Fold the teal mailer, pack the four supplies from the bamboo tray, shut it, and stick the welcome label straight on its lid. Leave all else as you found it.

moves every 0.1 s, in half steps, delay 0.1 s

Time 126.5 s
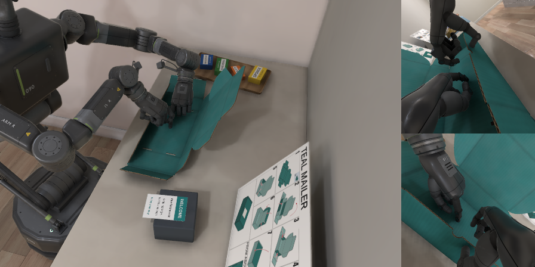C546 R470707465492600505599509488028t516518606i516578608m506544574r490540566l478539560e407675400 L486718486498599486515515598000t532422595i529389621m505460564r490462559l478463554e446687574

R527518490t499498500
R516512493t499498500
R508508495500500500500
Li500511504
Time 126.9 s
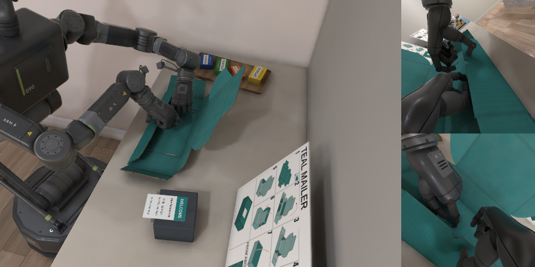C546 R474709464492600505599509488030t517516607i516578608m506544574r490540566l478539560e407675401 L486718486498599486515515598000t532422595i529389621m505460564r490462559l478463554e446687574

R499502497
Rt498500499 Li500512504
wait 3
R495500497 Li500512504
R487494499 Li500513504
R469484505
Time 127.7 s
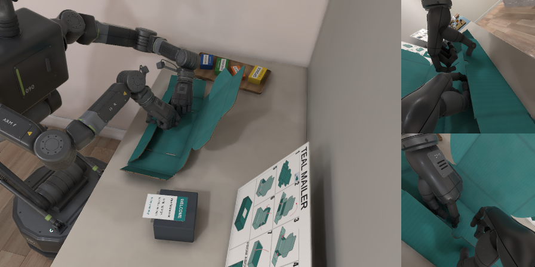C546 R473709464492600505599509488030t516516607i516578608m506544574r490540566l478539560e407675401 L486718486498599485515515598000t532422595i529389621m505460564r490462559l478463554e446687574

R452476511
R437476516e495494485
R430484516
R427494517
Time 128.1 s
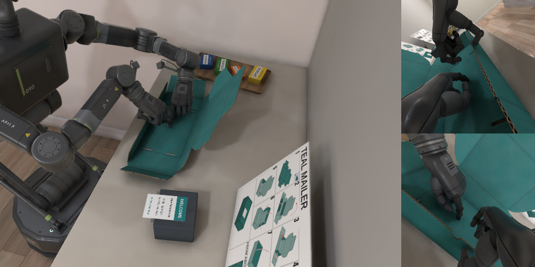C546 R463705466492600505599508488030t515516607i516578608m506544574r490540566l478539560e406675399 L486718486498599485515515598000t532422595i529390621m505460564r490462559l478463554e446687574

R431504517t500499500
R445508514t501499500
R462508510
R479504504t501500500
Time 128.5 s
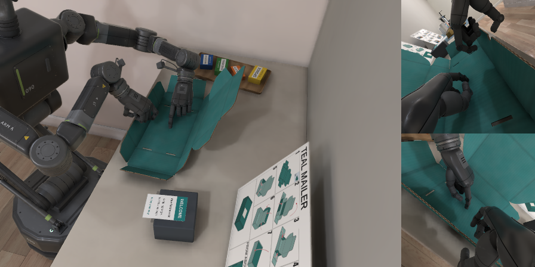C546 R452706469492600505599508488030t515516607i516578608m506544574r490540566l478539560e404678398 L486718486498599485515515598000t532422595i529390621m505460564r490462559l478463554e446687574

hold
Li499513504
hold
hold
R498490499499498497500 L493510503
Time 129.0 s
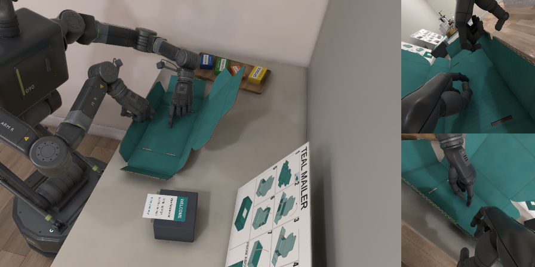C546 R451707469492600505599509488030t516516607i516578608m506544574r490540566l478539560e404678398 L486718486498599485515515598000t532422595i529390621m505460564r490462559l478463554e446687574

R498478496498498492500 L495502504
R497462493497494486500 L496482502
R495450490495490481500 L496460502
R492444481495482481500 L495430504i500510502
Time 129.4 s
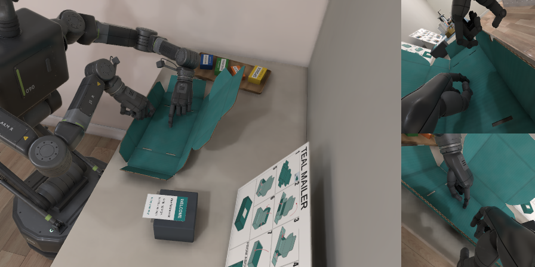C546 R452701468500600503600501492030t516516607i516578608m506544574r490540566l478539560e404675396 L486715486498599488515512598000t532422595i528400625m505460564r490462559l478463554e447686574

R491446472494476483500e485466456 L496408507505500499500i501496499
R492460463495468490500 L493404519506500501500i501491497
R492474458497464498500 L491412534508500502500i500489497
R493488454497460505500 L489432561511498504500i500492498
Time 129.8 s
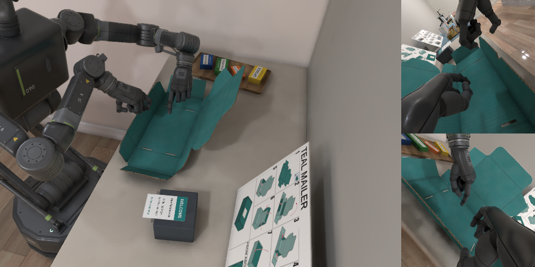C546 R451693462507600500599493512030t516516607i516578608m506544574r490540566l478539560e400670387 L485698490498600491515509598000t532422595i529394623m505460564r490462559l478463554e449679575

R494492452498458508500 L485448584516498508500i500496499
R495492450498458508500 L481464603520496510500
R493492449498458508500 L478470610522496511500
R492492451496458507500 L479476609520496510500
